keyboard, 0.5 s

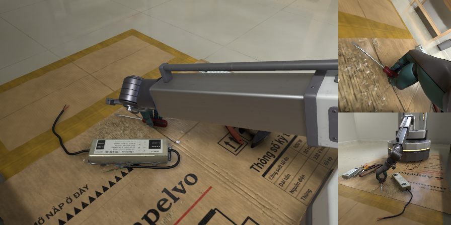R -60 629 639, 8 100 -2, 25 0 97, 17, tips 13 32 123, 22 63 123, 6 64 126, -11 63 118, -27 79 107. Camera 655, 0 68 73, 100 0 0

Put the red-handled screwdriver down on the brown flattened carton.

> x15 thumb 0 -4 3 ring -1 2 1
